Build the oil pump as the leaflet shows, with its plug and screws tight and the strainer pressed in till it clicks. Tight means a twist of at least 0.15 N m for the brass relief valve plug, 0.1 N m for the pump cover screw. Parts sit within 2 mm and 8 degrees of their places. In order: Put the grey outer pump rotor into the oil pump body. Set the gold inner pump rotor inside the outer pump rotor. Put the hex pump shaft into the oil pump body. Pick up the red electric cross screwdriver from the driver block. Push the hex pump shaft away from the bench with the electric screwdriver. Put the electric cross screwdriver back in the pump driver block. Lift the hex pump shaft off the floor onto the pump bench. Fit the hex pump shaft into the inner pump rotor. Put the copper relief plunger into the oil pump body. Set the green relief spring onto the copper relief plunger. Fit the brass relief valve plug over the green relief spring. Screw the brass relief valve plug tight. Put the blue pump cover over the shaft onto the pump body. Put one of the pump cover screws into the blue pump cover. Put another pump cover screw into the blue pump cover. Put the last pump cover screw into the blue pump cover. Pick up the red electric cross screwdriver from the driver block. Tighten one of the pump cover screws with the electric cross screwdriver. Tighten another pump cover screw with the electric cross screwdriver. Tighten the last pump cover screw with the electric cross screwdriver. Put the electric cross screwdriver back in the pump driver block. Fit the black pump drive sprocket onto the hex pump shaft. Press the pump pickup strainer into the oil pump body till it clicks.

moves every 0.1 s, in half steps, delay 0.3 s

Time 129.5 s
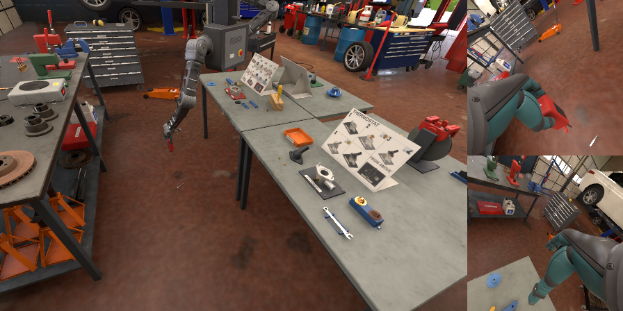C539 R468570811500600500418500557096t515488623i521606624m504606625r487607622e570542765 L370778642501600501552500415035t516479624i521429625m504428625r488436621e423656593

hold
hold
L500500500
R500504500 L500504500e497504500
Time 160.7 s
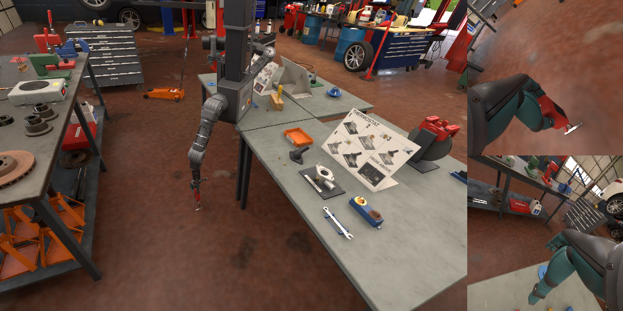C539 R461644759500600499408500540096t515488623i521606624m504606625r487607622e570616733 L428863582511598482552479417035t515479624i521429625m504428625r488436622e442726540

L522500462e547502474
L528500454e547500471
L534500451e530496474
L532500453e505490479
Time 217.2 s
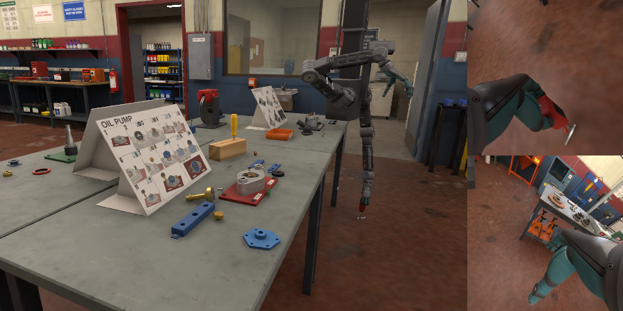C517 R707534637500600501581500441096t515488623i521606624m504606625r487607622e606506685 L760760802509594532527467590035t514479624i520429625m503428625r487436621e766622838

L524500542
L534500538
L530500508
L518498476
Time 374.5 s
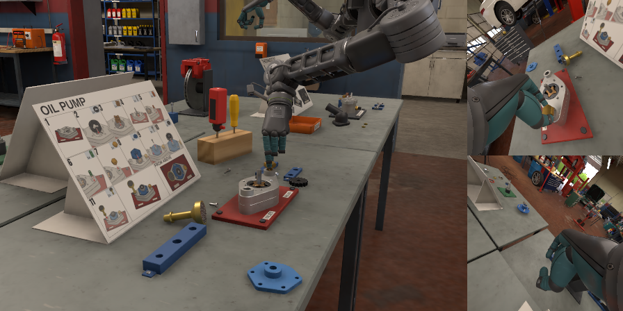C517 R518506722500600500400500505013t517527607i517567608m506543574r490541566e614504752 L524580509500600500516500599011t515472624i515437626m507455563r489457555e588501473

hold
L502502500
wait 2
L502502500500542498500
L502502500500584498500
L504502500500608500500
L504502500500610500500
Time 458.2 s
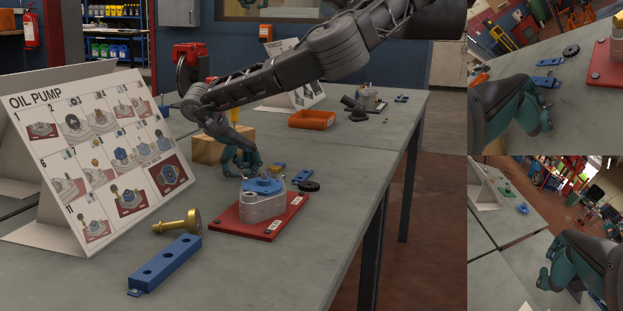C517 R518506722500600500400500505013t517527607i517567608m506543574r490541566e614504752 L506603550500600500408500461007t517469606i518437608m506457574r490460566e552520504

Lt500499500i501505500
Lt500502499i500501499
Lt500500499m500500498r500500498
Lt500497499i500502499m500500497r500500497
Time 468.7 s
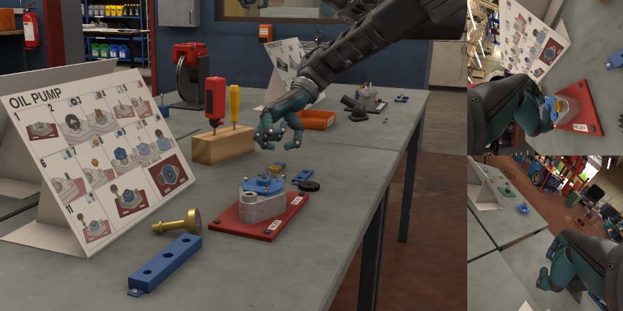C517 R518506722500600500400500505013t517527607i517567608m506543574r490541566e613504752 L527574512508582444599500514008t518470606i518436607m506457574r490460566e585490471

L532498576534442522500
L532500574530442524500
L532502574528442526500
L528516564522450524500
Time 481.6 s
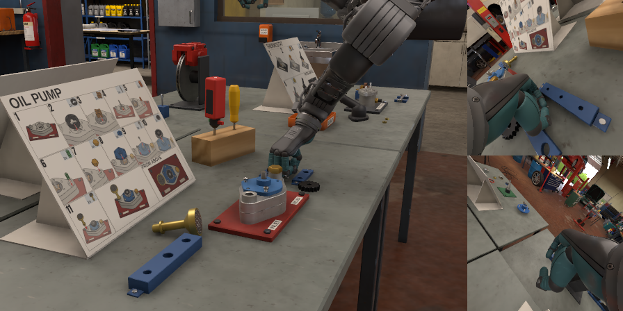C517 R518506722500600500400500505013t517527607i517567608m506543574r490541566e613504752 L532603548500600500578500563000t518463606i519448607m507456572r490460563e566510485

Li500502499
hold
hold
L498480502
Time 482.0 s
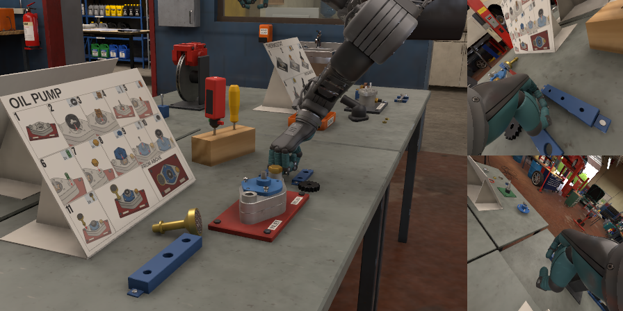C517 R518506722500600500400500505013t517527607i517567608m506543574r490541566e613504752 L532601548500600500578500562000t518463606i519448608m507456569r490459561e566509485

L492464506
L472466526
L450482548
L432494568e438518556
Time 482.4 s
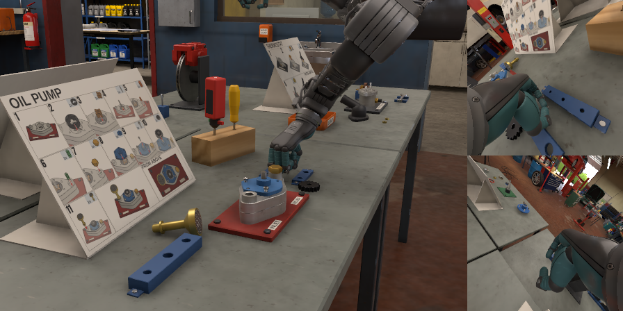C517 R518506722500600500400500505013t517527607i517567608m506543574r490541566e613504752 L532599548500600500578500563000t518463606i519448608m507456568r490459561e566508485

L426500572e436516562
L438510558e448516556
L460522538
L482530518
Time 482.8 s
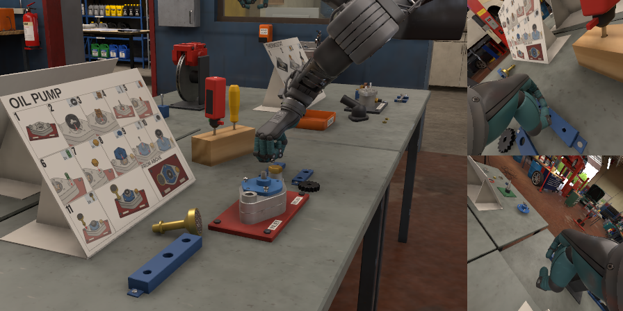C517 R518506722500600500400500505013t517527607i517567608m506543574r490541566e613504752 L522596558500600500578500563000t518463606i519448608m507456568r490459561e559509490

L494530506
L500520500
hold
Lt500498500i501503498
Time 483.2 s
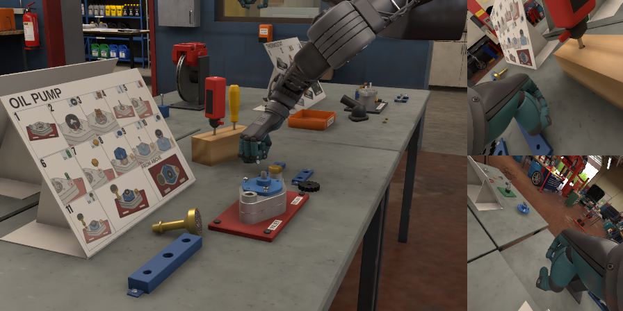C517 R518506722500600500400500505013t517527607i517567608m506543574r490541566e613504752 L515600565500600500578500563000t518463606i519448608m507456568r490459561e552513499

hold
hold
hold
L498504500
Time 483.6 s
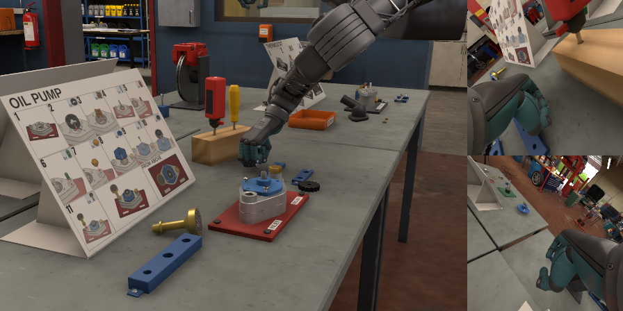C517 R518506722500600500400500505013t517527607i517567608m506543574r490541566e613504752 L515602565500600500578500563000t518463606i519448608m507456568r490459561e552514500

L498506500
L500506500
L502506500
L500506500
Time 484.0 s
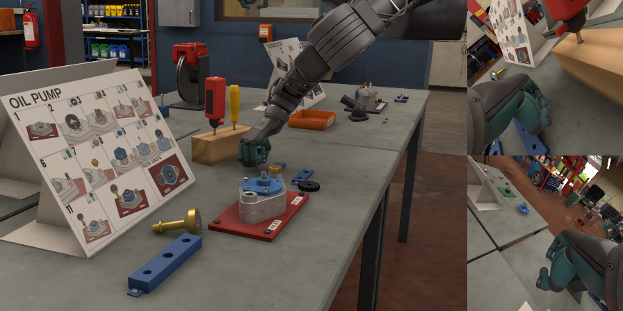C517 R518506722500600500400500505013t517527607i517567608m506543574r490541566e613504752 L514602565500600500578500563000t518463606i520448608m507456568r490459561e552514500

L500506500
L500500500
hold
hold
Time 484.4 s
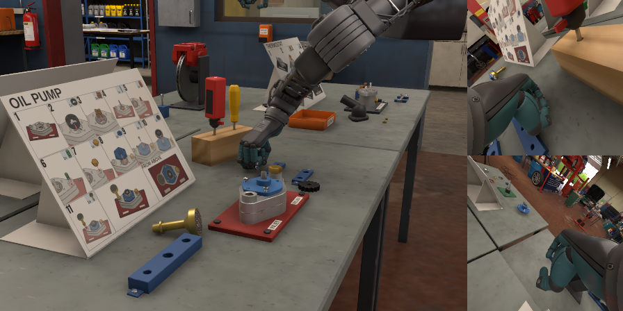C517 R518506722500600500400500505013t517527607i517567608m506543574r490541566e613504752 L514603565500600500578500563000t518463606i520448608m507456568r490459561e552515500

hold
hold
hold
hold
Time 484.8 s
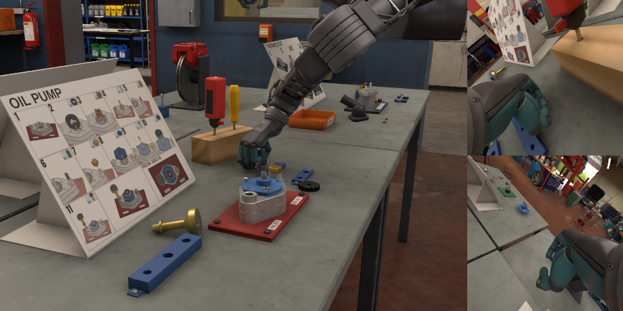C517 R518506722500600500400500505013t517527607i517567608m506543574r490541566e613504752 L514603565500600500578500563000t518463606i520448608m507456568r490459561e552515500

L500498500t500499500i500502499
Li500501500
Lt500501500i500499500
Lt500503500i500497500
Lt500506500i500494500
Lt500507501i499490500m500500503r500501502
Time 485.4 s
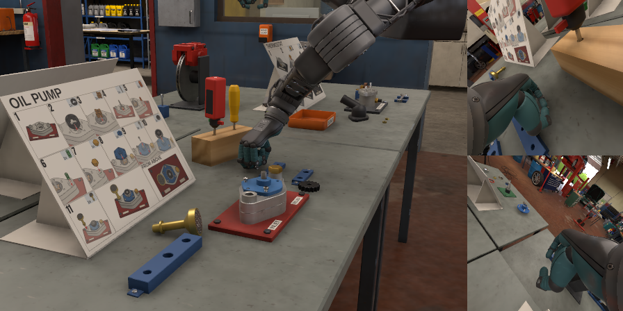C517 R518506722500600500400500505013t517527607i517567608m506543574r490541566e613504752 L515603565500600500578500563000t518463606i519448608m507456568r490459561e552515500

Lt500504500m500500504r500501504
Lt500501500i499495500m500500504r500501504
Li499498500m499500503r500500503
hold
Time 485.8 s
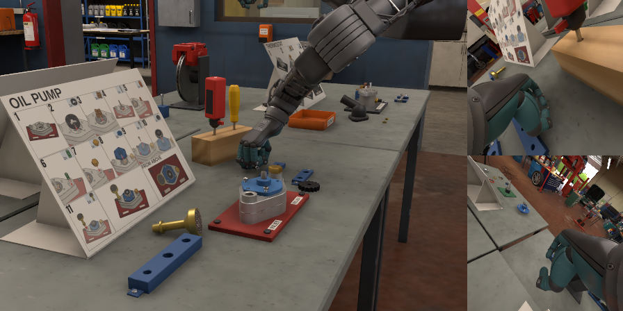C517 R518506722500600500400500505013t517527607i517567608m506543574r490541566e613504752 L514603565500600500578500563004t518468607i519442608m507456569r490459561e552515500

hold
L514464498m500500501
L528434494t500501500
L542434486
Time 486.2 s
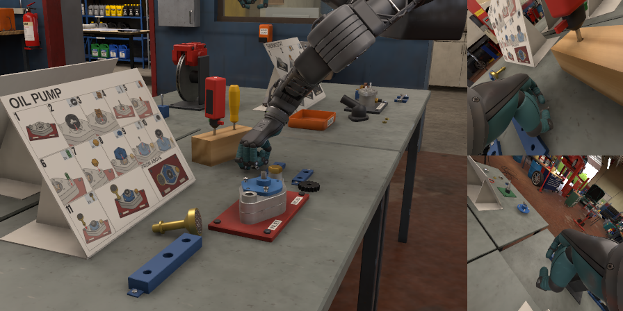C517 R518506722500600500400500505013t517527607i517567608m506543574r490541566e613504752 L514603565500600500578500563007t518469607i518437608m506457574r490460566e552515500

L548462484
L536484490
L516496496e500492496
Le494494504
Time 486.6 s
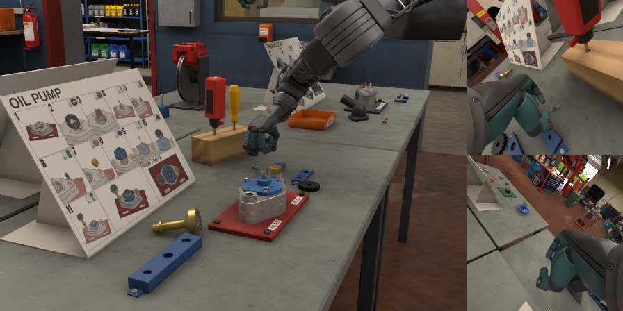C517 R518506721500600500400500505013t517527607i517567608m506543574r490541566e613504752 L520592563500600500578500562008t517470606i518437608m506457574r490460566e554511496

hold
hold
L490508500500502498500
L476516502500504498500
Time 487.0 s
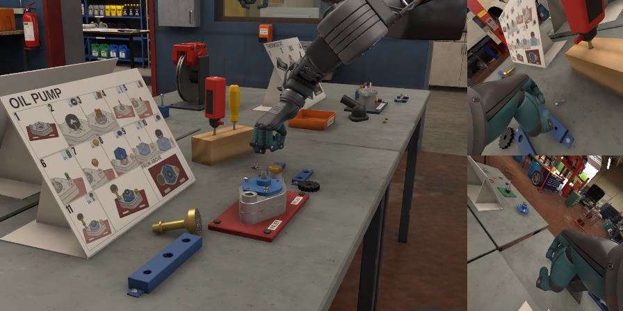C517 R518506722500600500400500505013t517527607i517567608m506543574r490541566e613504752 L524591562500600500578500563008t517470606i518437608m506457574r490460566e556510494

L466526502498506500500
L466532504500508500500
L476536502
L488532500500502500500
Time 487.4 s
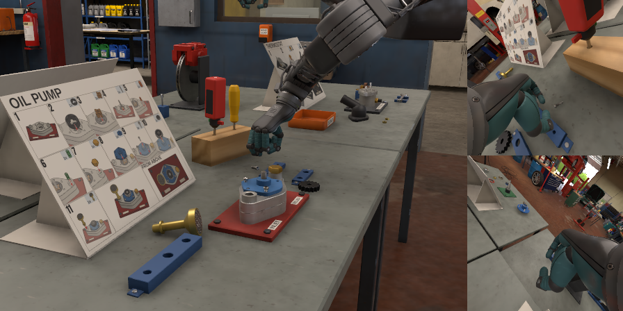C517 R518506722500600500400500505013t517527607i517567608m506543574r490541566e613504752 L521593562501600500579499561008t517470606i518437608m506457574r490460566e555510494

L498526500
L500520500
hold
hold
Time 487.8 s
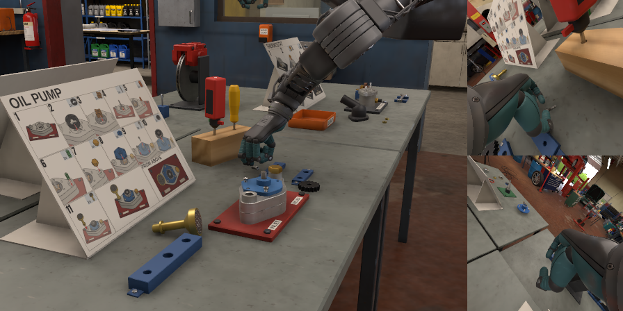C517 R518506722500600500400500505013t517527607i517567608m506543574r490541566e613504752 L517600562501600499581500559008t517470606i518437608m506457574r490460566e554512496

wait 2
L502502500
L502504500500502500500
L500506500
L500506500
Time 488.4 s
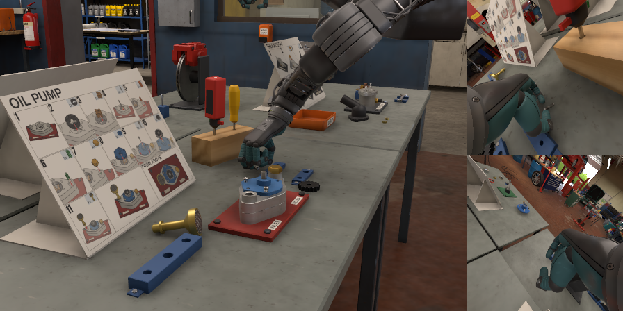C517 R518506722500600500400500505013t517527607i517567608m506543574r490541566e613504752 L517602562501600500581500559008t517470606i518437608m506457574r490460566e554514497

L500506500
L500506500
L500506500
L500506500
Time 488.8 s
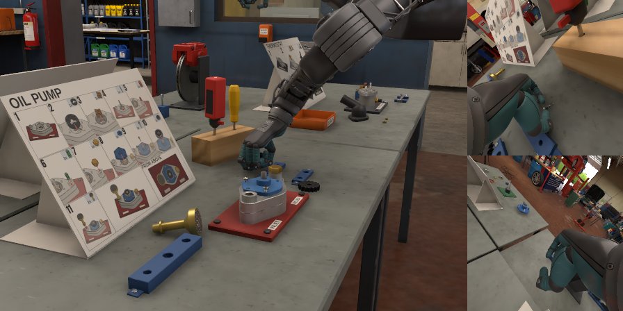C517 R518506722500600500400500505013t517527607i517567608m506543574r490541566e613504752 L517603562501600500581500558008t517470606i518437608m506457574r490460566e554514497

L500500500
Li499499501
hold
Li499499501
hold
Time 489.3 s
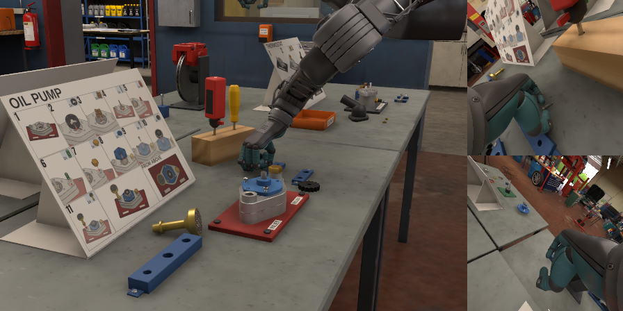C517 R518506722500600500400500505013t517527607i517567608m506543574r490541566e613504752 L517604562500600500581500558008t517470606i518437607m506457574r490460566e554514497

Li499498501
Lt500495500i500504500
L502500500i501505500
hold
Lt500498500i501505500
Li500505500
Lt500503500i500501500
Lt500500499i500501499m500500498r500500499
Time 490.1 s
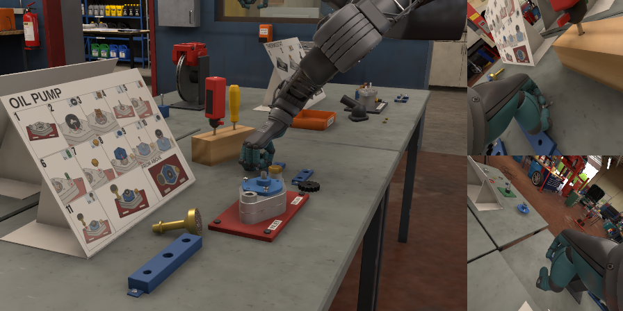C517 R518506722500600500400500505013t517527607i517567608m506543574r490541566e613504752 L517603562501600500581500558002t518466607i519441608m506457574r490460566e554514497

Lm500500497r500500497
Lt500497499i500503499m500500497
L498498500m500500497r500500497
L500494500m500500497r500499498
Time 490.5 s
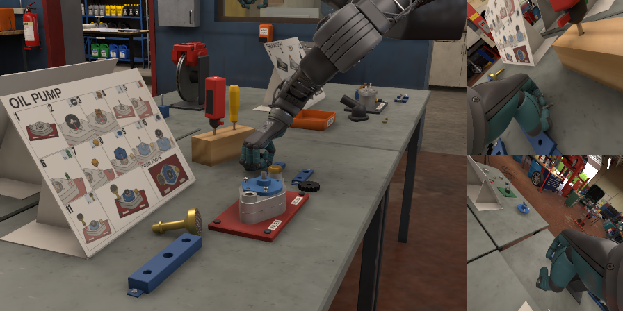C517 R518506722500600500400500505013t517527607i517567608m506543574r490541566e613504752 L517603562501600500581500558002t517467607i519443608m506457574r490460566e554514497

L500488500
L500488500
L498492500t500497499r500500499
hold
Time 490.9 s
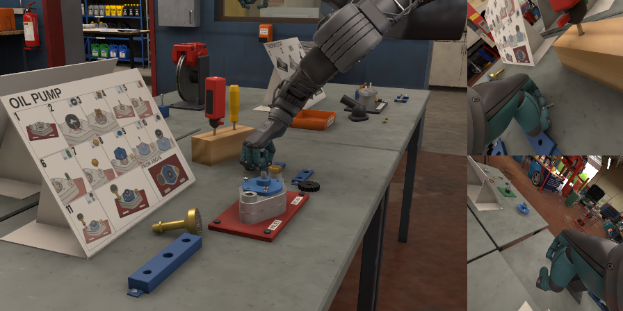C517 R518506722500600500400500505013t517527607i517567608m506543574r490541566e613504752 L517603562501600500581500558001t517466606i519444608m506456570r490459562e554514497

hold
L500480496498504498500
L502458488494510496500
L500436472486522492500
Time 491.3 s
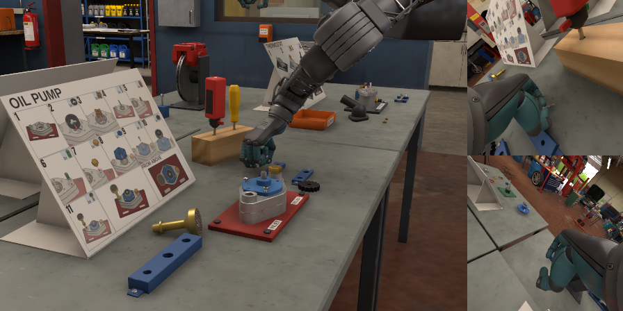C517 R518506722500600500400500505013t517527607i517567608m506543574r490541566e613504752 L517601562501600500581500558000t517465606i519444608m506457569r490459561e555514497

L500426458478534488500e514442460
L502420446474544488500e526434452
L504422440470546488500e534436450
L506434432468548490500e548446450
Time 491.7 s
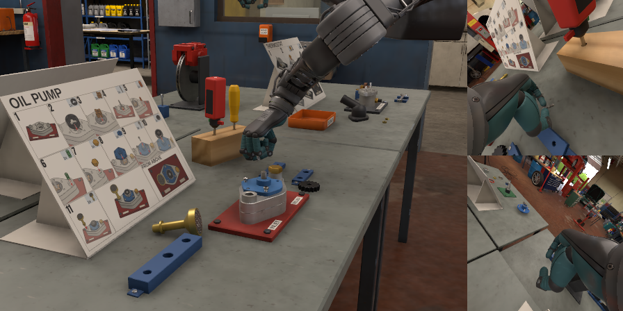C517 R518506722500600500400500505013t517527607i517567608m506543574r490541566e613504752 L517594560503600495585500552000t517465606i519444608m506457569r490459560e556509493

L506446428468548492500e558450450
L508464416468548496500
L510480408468546498500
L512494400466546500500
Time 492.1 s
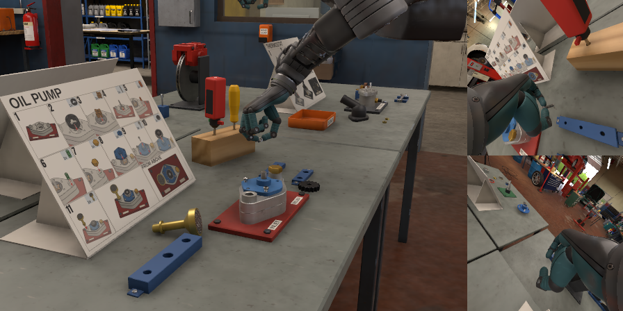C517 R518506721500600500400500505013t517527607i517567608m506543574r490541566e613504752 L518580549506597477596500527000t517465606i519444608m506457569r490459560e562497484

L512500398466548504500
L512502394468548506500
L512504394470548510500
L512506396472546512500
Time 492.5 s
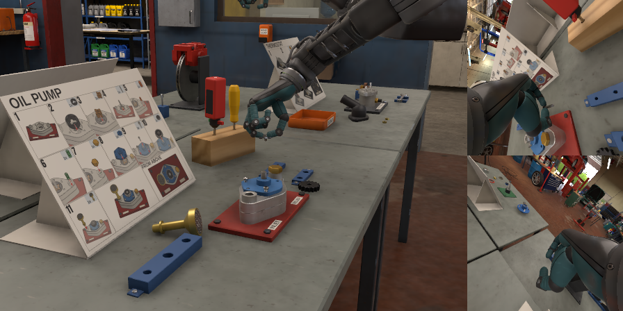C517 R518506722500600500400500505013t517527607i517567608m506543574r490541566e613504752 L519573528495588453600500490000t517465606i519444608m506457569r490459560e580490473

L512508402474542514500
L510516426480532510500
L506524452486520506500
L500526480494510504500
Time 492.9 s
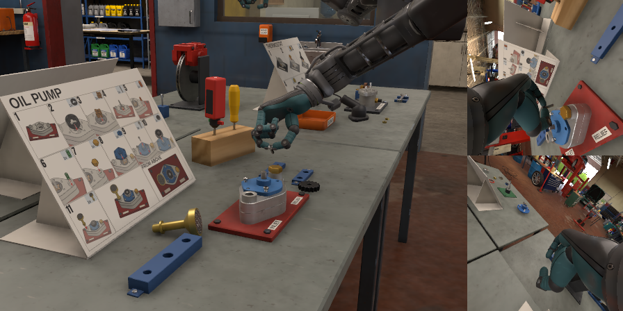C517 R518506722500600500400500505013t517527607i517567608m506543574r490541566e613504752 L520573510475577441592500462000t517465606i519444608m506457569r490459560e605486468

L500526494
L502522500
L500514500
L500508500
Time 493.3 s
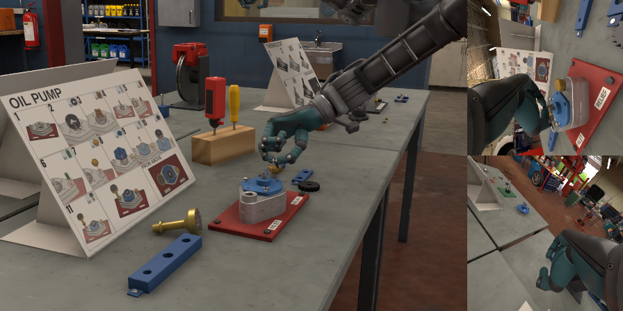C517 R518506722500600500400500505013t517527607i517567608m506543574r490541566e613504752 L521577496458567438583500444000t517465606i519444608m506457569r490459560e614483468

hold
hold
hold
L498502500
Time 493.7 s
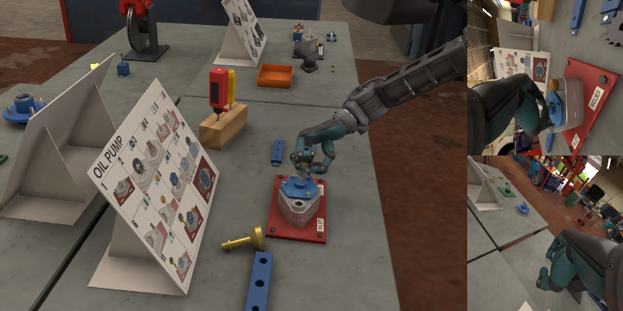C532 R486574681500600500402500481013t517527607i517567608m506543574r490541566e572572733 L544648462474567430594500465000t517465606i519444608m506457569r490459560e638552457

L498506500
L500510498
L500512498
L500512498
L500510500
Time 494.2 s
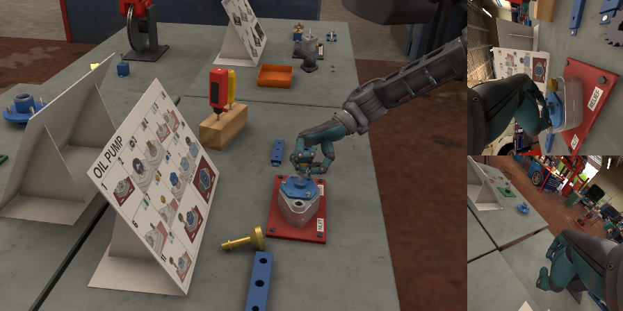C532 R487574681500600500402500481013t517527607i517567608m506543574r490541566e572572733 L544649463474567430594500465000t517465606i519444608m506457569r490459560e637552457

L500508502
hold
L500502500
hold
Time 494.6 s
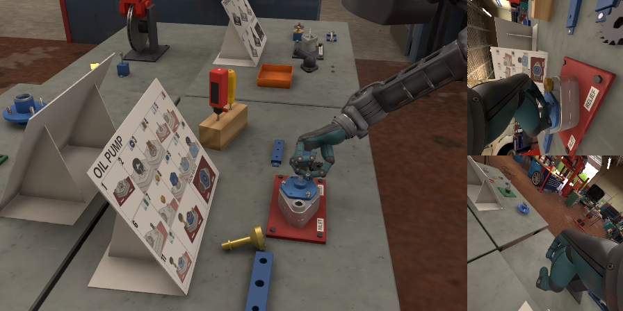C532 R486574681500600500402500481013t517527607i517567608m506543574r490541566e572572733 L544651462474567430594500465000t517465606i519444608m506457569r490459560e636553457

hold
L502500500493500502500
L503500505486500505500
L504500507482500506500
L502500507480500507500
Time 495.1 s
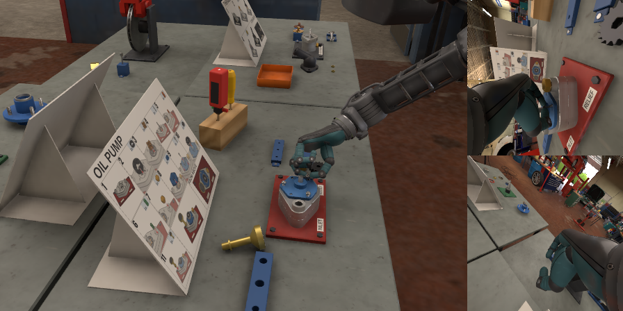C532 R487574681500600500402500481013t517527607i517567608m506543574r490541566e572572733 L544652462474567430594500465000t517465606i519444608m506457569r490459560e635553456

L503500505480500507500
L502500507482500506500
L504502507484500506500
L502504507484500506500t501498499i500503499
